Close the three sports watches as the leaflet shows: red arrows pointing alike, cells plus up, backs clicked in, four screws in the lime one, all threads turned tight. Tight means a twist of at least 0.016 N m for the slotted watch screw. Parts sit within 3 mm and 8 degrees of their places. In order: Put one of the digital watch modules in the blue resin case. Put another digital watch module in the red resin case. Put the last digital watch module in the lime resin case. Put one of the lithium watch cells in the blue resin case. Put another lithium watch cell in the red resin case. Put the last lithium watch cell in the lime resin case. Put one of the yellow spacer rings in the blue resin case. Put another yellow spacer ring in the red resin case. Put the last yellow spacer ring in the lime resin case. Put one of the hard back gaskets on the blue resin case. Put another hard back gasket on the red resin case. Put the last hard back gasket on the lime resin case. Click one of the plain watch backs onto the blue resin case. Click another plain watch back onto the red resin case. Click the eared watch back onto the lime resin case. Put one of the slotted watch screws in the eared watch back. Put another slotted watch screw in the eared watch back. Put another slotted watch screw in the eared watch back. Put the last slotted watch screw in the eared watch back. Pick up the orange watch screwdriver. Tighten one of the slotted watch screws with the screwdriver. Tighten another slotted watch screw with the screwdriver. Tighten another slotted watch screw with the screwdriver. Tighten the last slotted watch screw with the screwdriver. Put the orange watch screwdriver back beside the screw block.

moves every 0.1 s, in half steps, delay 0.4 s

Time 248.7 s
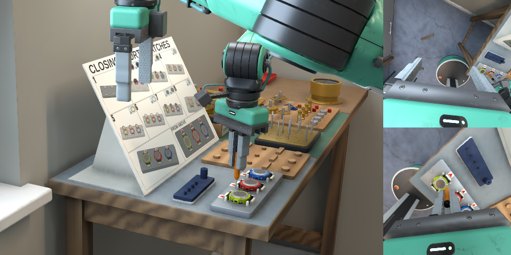C517 R527613555500600500437499578012e559550641 L480559490500600500518500598110e533517414

R502502501500608500500
R502502501500610500500
R503502502499610502500e502500504
R503502502499610502500
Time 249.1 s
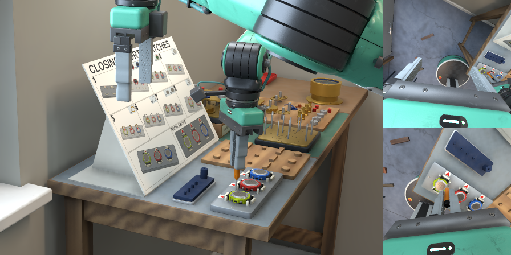C517 R527613555500600501484499599012e559549641 L480559490500600500518500598110e532517414

R503502502500610500500
R504502501500610500500e498500496
R504502501500608500500
R504502501498608499500
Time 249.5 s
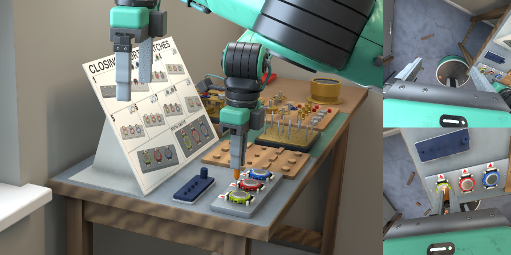C517 R527613555499600500561500579012e560549641 L479559490500600500518500598110e532517414

R504502501498610499500
R504502501500610500500e498502499
R503502499500608500500
R503502499498608499500e498500496
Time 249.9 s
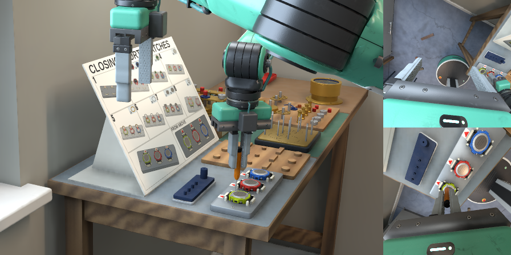C517 R527613555499600500600501500012e560549641 L479559490500600500518500598110e532517414

R503502499498600499500
R503498499500558500500
R503494499500506500500
R503492499500452500500
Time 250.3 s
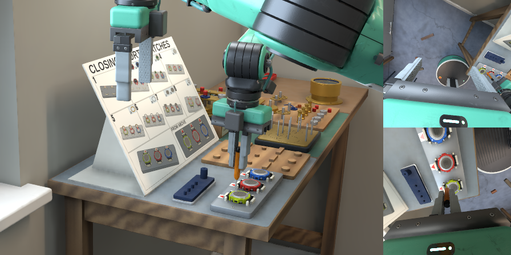C517 R527613555499600500576501435012e560549641 L480559490500600500518500598110e532517414

R503494499500414500500
R502498501500398500500
R501498503500394500500e499498497
R501498503500394500500
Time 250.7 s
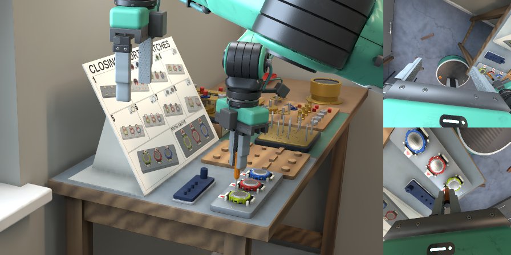C517 R527612555499600500569501428012e560549641 L479559490500600500518500598110e532517414

R502498501500394500500
R502498501500394500500
R500498500500392500500
R501498498502392501500e496496495
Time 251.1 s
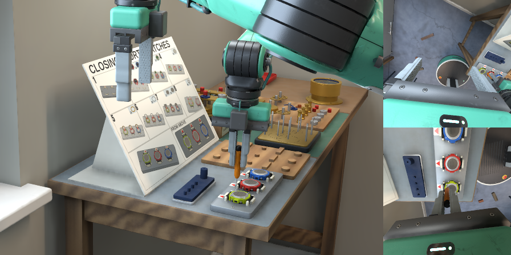C517 R527612555500600500600500498012e560549641 L479559490500600500518500598110e533518414

R501498498502394501500
R503498499500394500500
R502500501500394500500
R502500501500394500500
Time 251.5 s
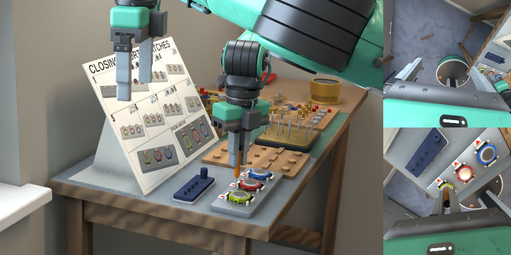C517 R527612555499600500564500577012e560549641 L479559490500600500518500598110e533517414

R501498498500392500500e498498499
R501498498502394501500
R503498499502402501500
R503500499500436500500
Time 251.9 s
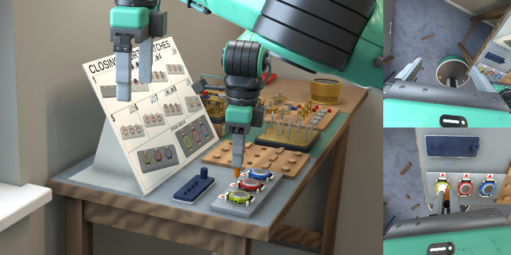C517 R527612555500600500500500600012e560550641 L479559490500600500518500598110e533517414

R502498501
hold
R503498499500500500500
hold
